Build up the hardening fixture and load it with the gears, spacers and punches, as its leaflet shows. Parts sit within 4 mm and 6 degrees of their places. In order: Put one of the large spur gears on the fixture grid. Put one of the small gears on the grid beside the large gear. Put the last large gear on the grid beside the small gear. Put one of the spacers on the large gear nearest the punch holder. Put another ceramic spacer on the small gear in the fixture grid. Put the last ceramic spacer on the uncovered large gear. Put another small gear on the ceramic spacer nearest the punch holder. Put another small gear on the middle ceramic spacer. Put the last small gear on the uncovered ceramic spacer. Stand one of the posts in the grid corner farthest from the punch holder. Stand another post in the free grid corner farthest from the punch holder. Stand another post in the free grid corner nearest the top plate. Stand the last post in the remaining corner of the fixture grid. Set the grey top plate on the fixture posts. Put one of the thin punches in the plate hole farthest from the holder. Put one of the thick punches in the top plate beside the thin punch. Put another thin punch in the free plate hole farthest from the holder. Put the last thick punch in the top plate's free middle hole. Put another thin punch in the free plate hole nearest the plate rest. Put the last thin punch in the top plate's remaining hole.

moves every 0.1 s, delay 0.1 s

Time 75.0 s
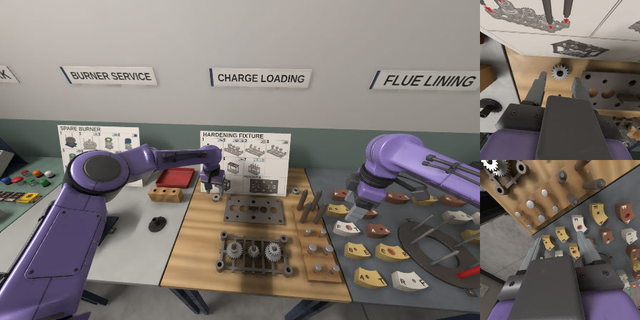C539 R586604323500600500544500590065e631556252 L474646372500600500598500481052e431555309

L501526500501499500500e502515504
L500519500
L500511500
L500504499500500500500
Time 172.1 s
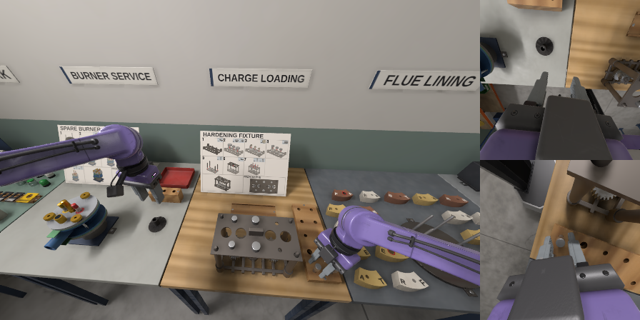C539 R562642296477597488455500589031e635570247 L431604333500600500598500481047e384539265

hold
hold
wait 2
R500489500
R500478500
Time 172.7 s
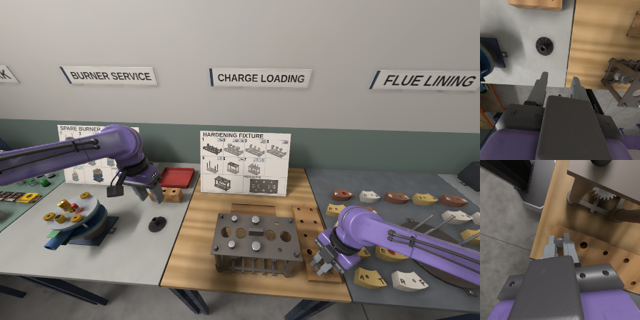C539 R562642296477596488455500589016e635570247 L431604333500600500598500481047e384539265

R500468500
R499463500
R498456501500503500500
R496450503500506500500
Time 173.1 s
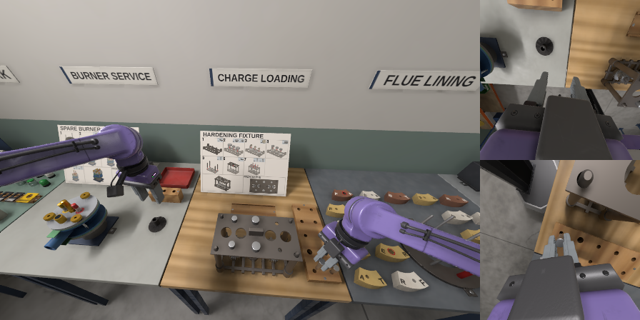C539 R562630296477597488455500589016e635568245 L431604333500600500598500481047e384539265

R489445508499511500500
R481444514499515500500
R472447522499518500500
R464454528500520500500e479458532
